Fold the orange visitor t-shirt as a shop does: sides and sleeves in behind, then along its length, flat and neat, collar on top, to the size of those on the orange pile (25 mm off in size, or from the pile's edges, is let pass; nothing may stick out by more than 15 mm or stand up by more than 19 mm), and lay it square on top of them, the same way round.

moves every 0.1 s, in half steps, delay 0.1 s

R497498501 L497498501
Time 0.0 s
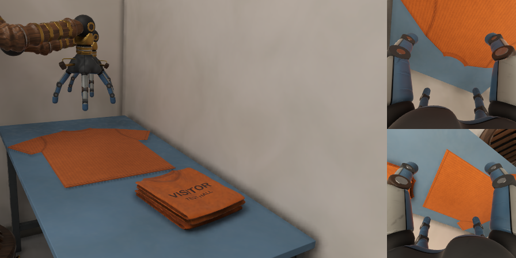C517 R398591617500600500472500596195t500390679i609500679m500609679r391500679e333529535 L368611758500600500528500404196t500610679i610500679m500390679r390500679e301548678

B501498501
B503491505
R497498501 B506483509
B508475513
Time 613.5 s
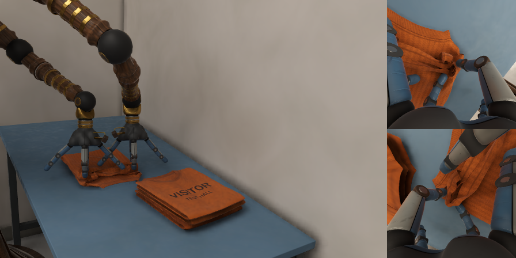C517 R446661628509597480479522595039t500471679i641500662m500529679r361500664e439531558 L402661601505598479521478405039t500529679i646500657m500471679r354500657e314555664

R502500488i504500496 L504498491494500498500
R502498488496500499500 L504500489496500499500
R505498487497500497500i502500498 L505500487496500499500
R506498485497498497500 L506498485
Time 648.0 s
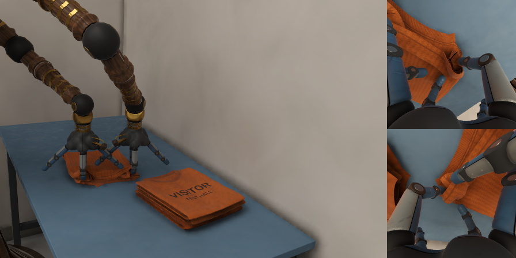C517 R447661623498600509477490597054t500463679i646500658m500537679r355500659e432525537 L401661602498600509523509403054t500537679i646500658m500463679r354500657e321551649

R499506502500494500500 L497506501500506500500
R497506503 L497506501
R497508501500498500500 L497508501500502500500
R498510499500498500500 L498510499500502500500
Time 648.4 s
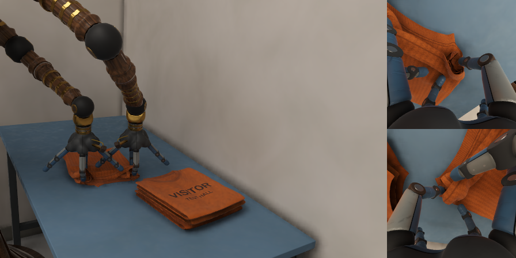C517 R447663624497600509473490596054t500463679i646500658m500537679r355500659e433526539 L401663602498600509519510402054t500537679i646500658m500463679r354500657e322550647

R498512499 L498512499
R497510501 L496510499
R497506501 L496504499
R498500499 L497500501
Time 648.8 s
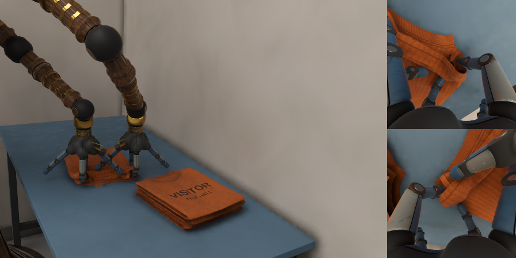C517 R447666624497600509472490596054t500463679i646500658m500537679r355500659e433527540 L401666602497600509518510402054t500537679i646500658m500463679r354500657e322550645

hold
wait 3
R498502499m499499500 L496502500
R498504499 L496504500
R496504500 Lm501500500
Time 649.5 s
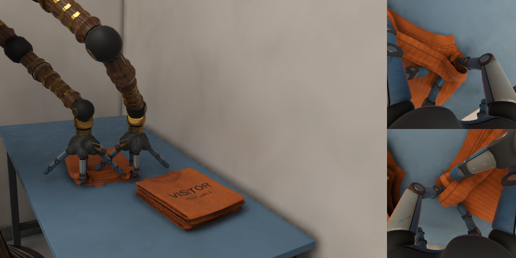C517 R447666624497600509472490596055t500463679i646500658m500537679r355500659e432527540 L401666602498600509518510402054t500537679i646500658m500463679r354500657e322550645

R496506500 L496502500
hold
Rt500499500
L498504499
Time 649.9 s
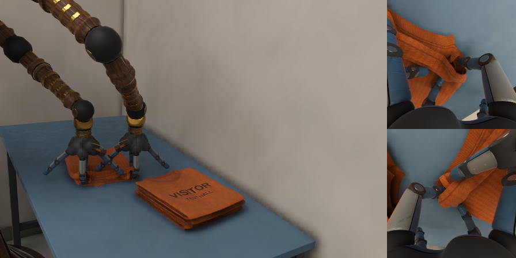C517 R447667624497600509472491596053t500464679i646500658m500537679r355500659e432528541 L401666602498600509519509402054t500537678i646500658m500463679r354500657e322550644

R498504499
R498504499t500499501 L496502500t500501501
Rm500499500
Rt500498501 L496504500t500502501
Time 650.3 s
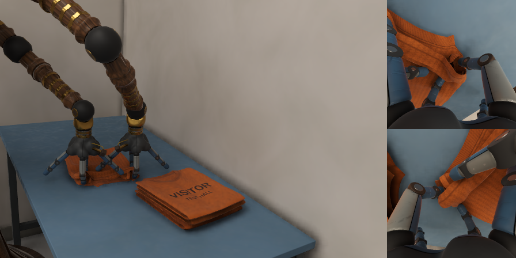C517 R447667624497600509472491596053t500464678i646500658m500537679r355500659e432528541 L401666602498600509519509402053t500536678i646500658m500463679r354500657e322550644

Rt500498501 Lt500502501
hold
Rt500498501 L496502500
Rm500500501 Lm500499500
Rt500497502 Lt500503501
hold
R496506500 Lt500503502
Rt500502501m500495500 Lt500498501m500503500
R498504499t500509500m500490499 Lt500491500m500509500
R498504499504498500500t500505499m500495498r499500499 L496504500504502500500t500488500m500511500
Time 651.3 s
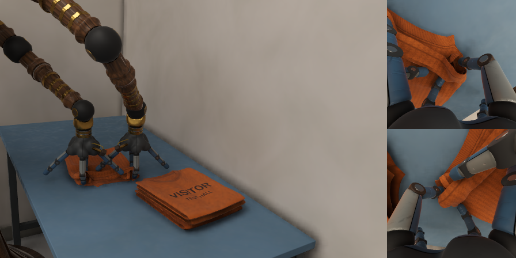C517 R447667624497600509472491596052t500465679i646500658m500536679r355500659e432528541 L401666602498600509519509402053t500536679i646500658m500463678r354500657e322550644

Rt500513494i497500503m500479491r501500501 Lt500495500m500511500
R496504499504500501500t500522488i493500506m500466481r505500504 L494502498504500501500t500496500m500505500
Rt500525485i492500506m500462476r508500506 Lm500503499
R496500499502500501500t500517490i492500506m500476484r508500507 L494504498502500501500t500487494i497500502m500518490r504500503
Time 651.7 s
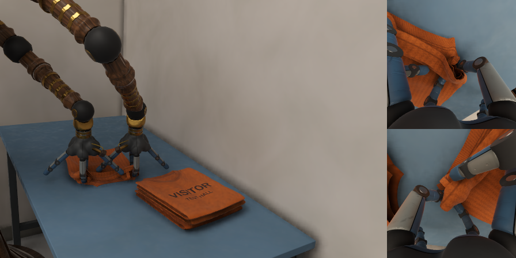C517 R447667624497599511472489595014t500482673i643500660m500515671r358500661e432528540 L401666602498599511518511402033t500525678i646500658m500473679r354500657e322550643

R496500499504500500500i492500506m500482488r508500506 L494502500503500499500t500479488i493500506m500531481r507500506
R498502499i492500505r508500505 L494502500504500500500t500481489i492500506m500529483r508500506
R498504499502500501500t500515491i492500505m500480487r508500505 Lt500491495i492500506m500515491r508500506
R498504499502500501500t500515494i492500505m500483492r508500505 L496500499502500501500t500493497i492500506m500511494r508500506
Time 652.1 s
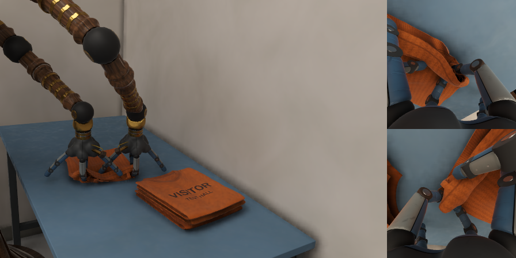C517 R447668624496599513472486595004t500485673i633500668m500508668r368500669e431529539 L401667603497599513518514403006t500513673i640500663m500487671r360500663e323549641

R496504499504500501500t500511497i492500505m500490497r508500505 L498502499502500501500t500495498i492500505m500508496r508500505
Rt500506499i492500505m500496501r508500504 L496502499t500497499i492500505m500505498r508500505
Rt500504499i491500505m500498501r505500502 L496502500502500501500t500500501i492500505m500502500r508500505
Rt500502500m500500502r503500501 Lt500502502i492500505m500499502r508500505
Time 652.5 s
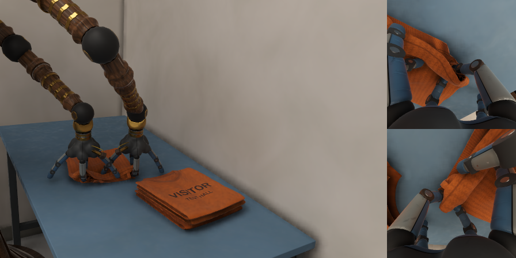C517 R447668624495599515472484595004t500486675i624500673m500509672r378500675e431528539 L401667602497599515518515403007t500513674i630500669m500487673r370500669e323548639

Rt500500501i497500501m500502503r503500501 Lt500503502i491500505m500497503r509500505
Rt500498502i500500499m500503503r499500499 Lt500503502i495500503m500496503r505500503
Ri505500497m499503503r493500496 Lt500503502i502500499m500496503r498500499
Rt500497502i508500496r489500494 Li507500496m500496503r492500496
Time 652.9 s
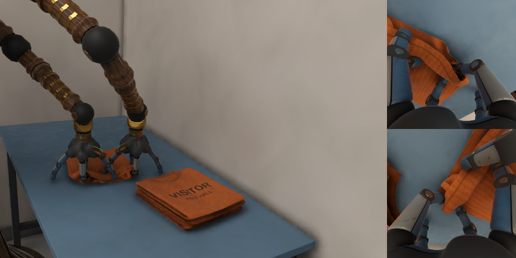C517 R447668624495599515472484595006t500487676i621500674m501512675r382500676e431528539 L401667602497599515518515403011t500515676i621500675m500485675r380500675e323548638

Ri510500495m499503503r488500494 Li509500494r490500494
Rt500496502i509500494m500504503r490500494 Lt500503502i510500494m500496502r490500494
Ri508500495r492500495 Li509500494m500496502r492500494
Ri507500495r493500495 Li508500495r493500495
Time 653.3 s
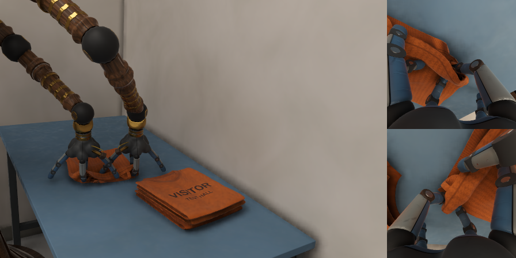C517 R447668624495599515472484595006t500486676i631500669m500512675r369500669e431528539 L401667602497599515518516403012t500515676i630500669m500484676r370500669e323548638

Ri506500496m499505503r494500496 Li506500496m500496502r494500495
Ri505500495r496500496 Lt500504502i505500496r495500496
Ri507500494r497500497 Lr496500497
Li503500498m500496502r497500498
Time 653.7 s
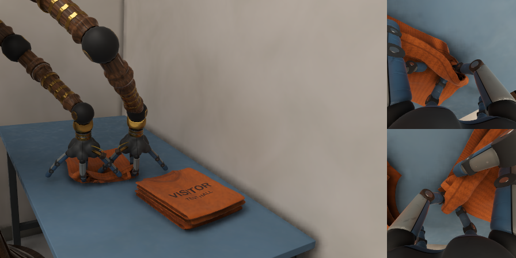C517 R447668624495599515472484595006t500486676i638500665m500512675r361500664e431528539 L401667602497599515518515403013t500515676i639500664m500483676r362500664e323548638

Rr497500498 Lr498500498
Li502500499r499500499
Rt500496503r499500499 Li501500499r498500499
Li502500498
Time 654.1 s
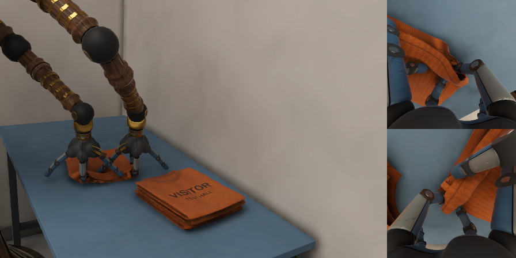C517 R447668624495599515472484595006t500486676i640500663m500512675r358500661e431528539 L401667602497599515518515403014t500516676i643500661m500482676r358500661e323548638

hold
Rr499500499 Lr499500499
Ri504500496
hold
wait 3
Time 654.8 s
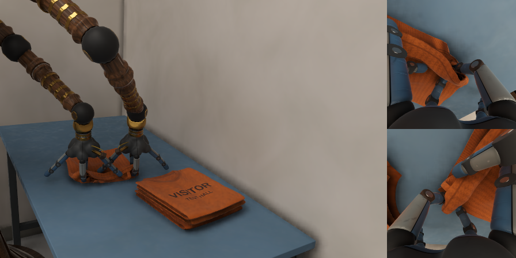C517 R447668624495599515472484595007t500487676i639500664m500513676r357500660e431528539 L401667602497599515518515403014t500516677i641500662m500482676r358500661e323548638

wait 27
Rt500497502m500503502 Lt500502502m500498502
R496508500t500504498i504500497m500492496r502500502 Lt500495498i502500498m500509496r499500499
R496504500t500514491i501500499m500478486r505500504 L496502500t500485491i499500501m500523486r502500502
Rt500523484i497500502m500467475r508500506 Lt500477484i496500503m500534475r506500504
Ri494500505r508500506 Li494500505r508500506
R496502499i495500504r508500506 Li493500505r508500506
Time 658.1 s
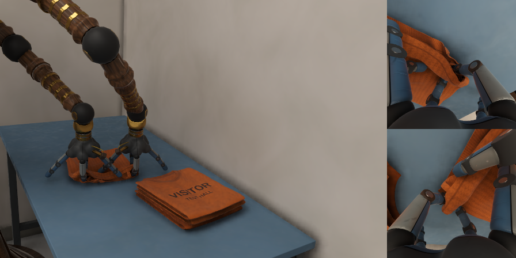C517 R447668624495599515472484595002t500488676i634500668m500510674r364500665e431528539 L401667602496599515518516403005t500512675i637500665m499487674r364500666e323548638

Ri497500502r508500505 Li492500505r508500505
R498502499i497500502r508500505 L496502500i494500504r508500505
Ri498500501r508500505 Li493500504r506500504
Rr508500505 Li493500504r507500504
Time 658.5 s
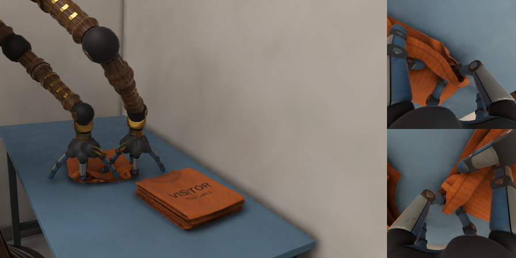C517 R447668624495599515472484595002t500488676i628500672m500510674r374500672e431528539 L401667602497599515518516403005t500512675i628500671m499487674r373500672e323548638

Ri501500499r509500504
Rr506500503 Li495500503r503500501
Rr505500502 Li495500502r503500501
Lr503500501
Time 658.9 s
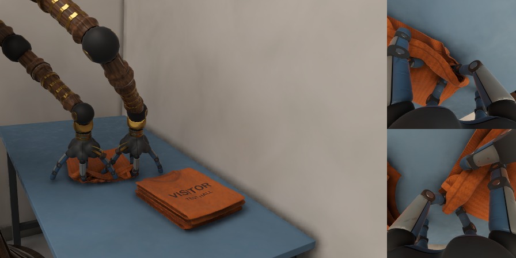C517 R447668624495599515472484595002t500488676i625500674m500510674r382500676e431528539 L401667602497599515518516403005t500512675i622500675m499487674r379500675e323548638

Li497500501r505500502
Li496500501r504500502
R496498499 L494496498
R497492497 L494490498499500497500i498500501
R499486497499500497500 L494486498
R499482497 L494484498
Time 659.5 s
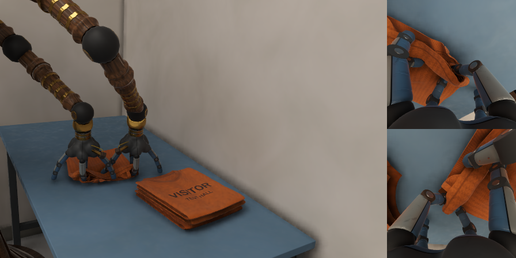C517 R447667624495599515472484595002t500488676i624500674m500510674r384500677e431528538 L401666602497599515518515403005t500512675i616500677m499487674r384500677e323549640

R499480497498500499500 L497482497498498499500
R499480497498500499500 L497480497
R499480497498500499500 L497480497498500499500
R499478497498500499500 L497478497
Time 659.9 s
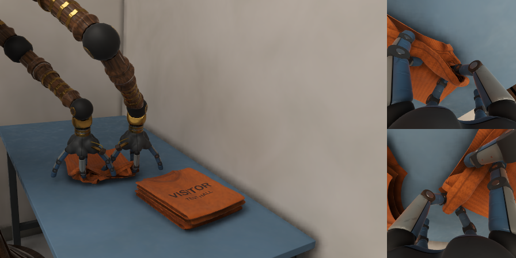C517 R448663623496599514472486595002t500488676i624500674m501510674r384500677e432525537 L401663602498599514519514403005t500512675i616500677m499487674r384500677e322550644

R500476496498500499500 L499476497498500499500
R501474496496500499500t500522484 L499474497496500500500
R501474498496500499500 L500474496496500500500
R501472498496500499500 L500472496
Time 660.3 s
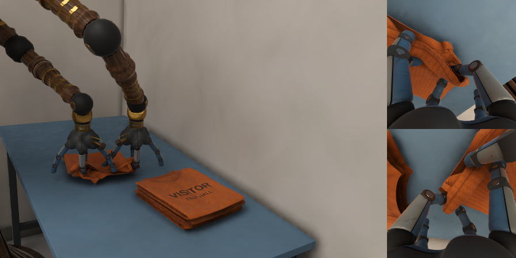C517 R448658623497599512472488595002t500488676i624500674m501510674r384500677e433522536 L401658601498599512518512402005t500512675i616500677m499488674r384500677e322550648

R501470496496500499500 L500470496496500499500
R503470497496498499500 L500470496
R501480498 L499480497498500499500
R498492499
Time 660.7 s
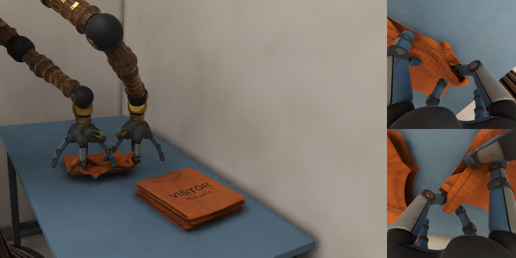C517 R449651622498600509471491595002t500488676i624500674m501510674r384500677e435517535 L402651600499600509518509402005t500512675i616500677m499488674r384500677e321550653

L497498501
R498498499 Le510490495
hold
hold
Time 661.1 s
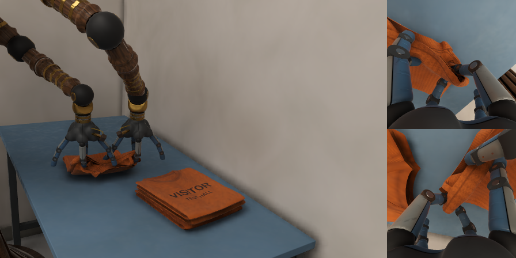C517 R449651622498600509471491595002t500488676i624500674m501510674r384500677e435517535 L402651600499600509518509402005t500512675i616500677m499488674r384500677e322550653

hold
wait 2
R496498500 L496498500
B500499500
R495498502 L495498502500498500500
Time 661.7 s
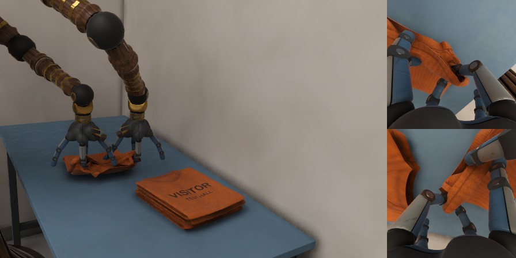C517 R449651622498600509471491595002t500488676i624500674m501510674r384500677e435517535 L402651600499600509518509402005t500512675i616500677m499488674r384500677e322550653

R494498504 L492498503 B499498499
R493498506 L492498503 B499497498
R494498504 L492498503 B499497498
R492498505 L492498505 B499497499
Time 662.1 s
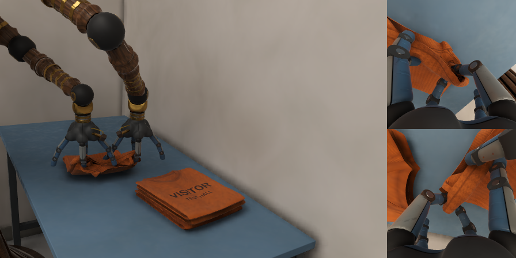C517 R449651622498600509472491595002t500488676i624500674m501510674r384500677e435518534 L402651600499600509519509402005t500512675i616500677m499488674r384500677e322550654

R490498509 L491498507 B499496499
R489496511 L490498509 B499496498
R489498511500498500500 L490500509500498500500 B499496498
R488498510 L488500508 B499495498
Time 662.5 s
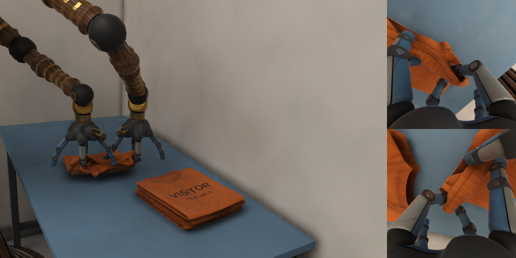C517 R449651622498600509472491595002t500488676i624500674m501510674r384500677e436519534 L402651600499600509519509402005t500512675i616500677m499488674r384500677e322551655

R487498512 L488498510 B499494497
R487498512 L489498513 B498494497
R486498514500498500500 L487498512499498502500 B498494497
R485498516 L486498514 B498493497
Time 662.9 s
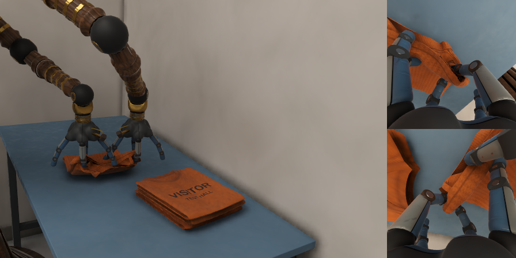C517 R449651622498600509472491596002t500488676i624500674m501510674r384500677e438520532 L402651600499600509518509402005t500512675i616500677m499488674r384500677e322553656

R485498518 L485498516 B498493497
R485498518500498500500 L484500515 B498492497
R485498518 L484498515500498500500 B498492496
R484498520 L485498518 B498491496
